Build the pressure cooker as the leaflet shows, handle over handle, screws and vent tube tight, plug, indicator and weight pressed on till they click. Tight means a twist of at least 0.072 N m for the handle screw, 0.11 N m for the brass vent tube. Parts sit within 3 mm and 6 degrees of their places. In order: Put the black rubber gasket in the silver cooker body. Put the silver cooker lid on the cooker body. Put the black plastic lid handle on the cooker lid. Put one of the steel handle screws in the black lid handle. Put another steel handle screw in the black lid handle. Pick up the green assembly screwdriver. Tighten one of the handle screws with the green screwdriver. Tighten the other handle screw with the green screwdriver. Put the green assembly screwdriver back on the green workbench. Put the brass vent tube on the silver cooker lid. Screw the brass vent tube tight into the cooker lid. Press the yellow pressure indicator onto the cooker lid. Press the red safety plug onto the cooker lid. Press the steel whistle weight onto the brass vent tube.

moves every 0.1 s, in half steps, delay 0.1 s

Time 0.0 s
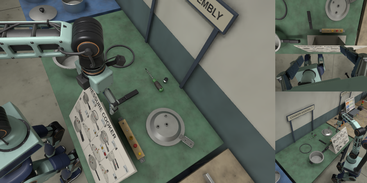C560 R482638321500600500571500430138e396577308

hold
R500496500
R500484500e500484500
R500470500e500468500
R500458500e500460500
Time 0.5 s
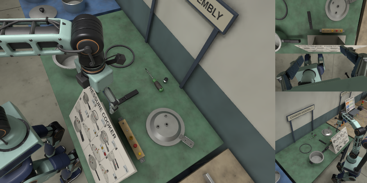C560 R482635321500600500571500430138e396576308

R500450500e502460501
R500452500e500458500
R500458500e500458500
R500460500e500458500
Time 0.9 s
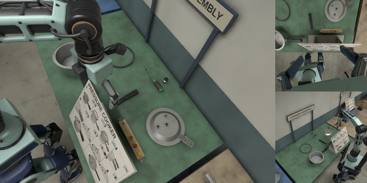C560 R482625321500600500571500430138e397567308

R500458500e500458500
R500460500e500458500
R500458500e500458500
R500458500e500458500
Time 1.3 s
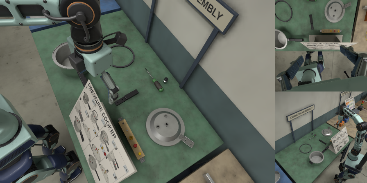C560 R482616321500600500571500430138e397558308

R500466500e500460500
R500478500e498464499
hold
hold
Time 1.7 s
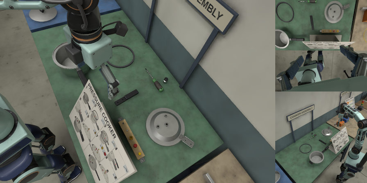C560 R482610321500600500571500430138e396549308

hold
hold
hold
R498508513500496500460
R497518528500494500460
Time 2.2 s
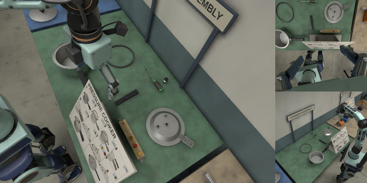C560 R482610321500600500571500430138e396549308

R496532552500488500460
R493546571500482500460
R489558587500478500460
R489562596500476500460
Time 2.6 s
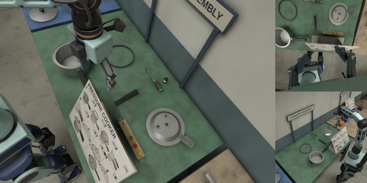C560 R481617332500600500577500436101e397549310

R488566602500476500460
R489566600500476500469
R490566598503476499500
R490566598503476499500
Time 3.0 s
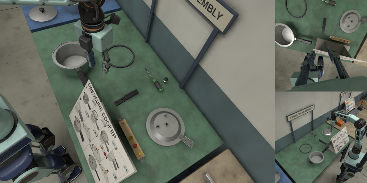C560 R479631353500600499587500451043e401551316

R489566600503474499500
R489566600501474498500
R488566597500476500500
R489566600502476501500
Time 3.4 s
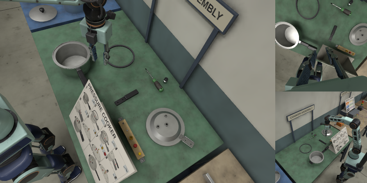C560 R477646375500600499595500469041e408555327

R491566601503476499500
R490564598503476499500
R490566598503474499500
R490566598501474498500
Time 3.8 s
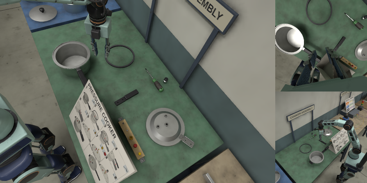C560 R475660397500600499599500487041e415563341

R489566600501476498500
R490564598503476499500
R493566597503474499500
R492570595503476499500
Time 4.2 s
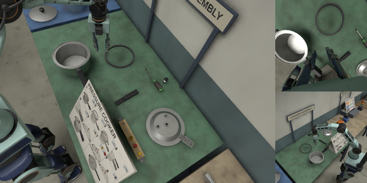C560 R472675419500600499600500506041e421575356

R491578583503480499500
R493584571503482499500
R498584548503488499500
R501582530501492498500
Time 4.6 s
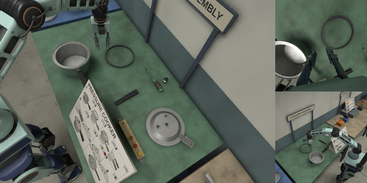C560 R471689435499600499598501521041e425593369

R501564516
R500540509503498499500
R501516503
hold
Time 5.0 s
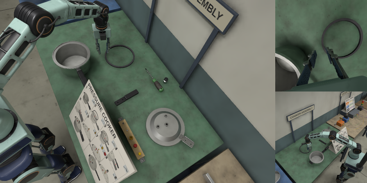C560 R470706442500600499597500526041e427604374

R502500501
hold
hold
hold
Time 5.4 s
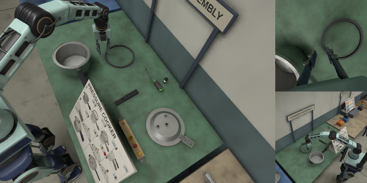C560 R471706442500600500597500526041e427604374

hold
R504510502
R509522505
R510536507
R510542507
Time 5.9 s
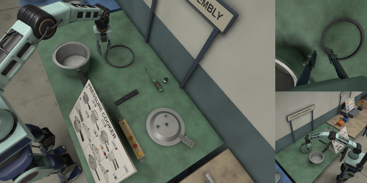C560 R472709443500600500597500526041e428606374

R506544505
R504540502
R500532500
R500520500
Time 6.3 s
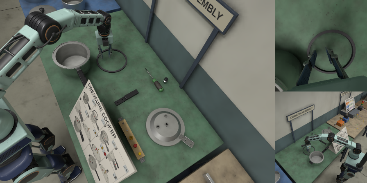C560 R473719444500600500597500526041e430613376

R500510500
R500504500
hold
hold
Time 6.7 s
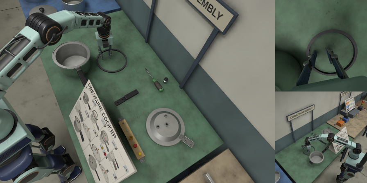C560 R473720444500600500597500526041e430615376

R500494500
R500486500
R499472502500502500500
R495460502500506500500
R483456502500520500500
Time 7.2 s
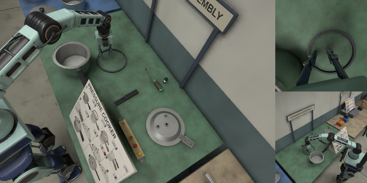C560 R473718443500600500597500526041e429613376

R470460502500536500500
R456468507498550499500e455464508
R452474507498558499500
R459484506500548500500
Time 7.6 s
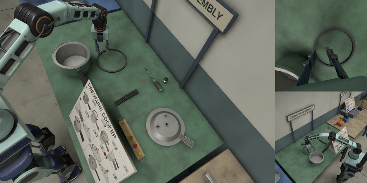C560 R468710444500600500600500506041e424605376

R474492502500532500500
R487496503500518500500
hold
hold
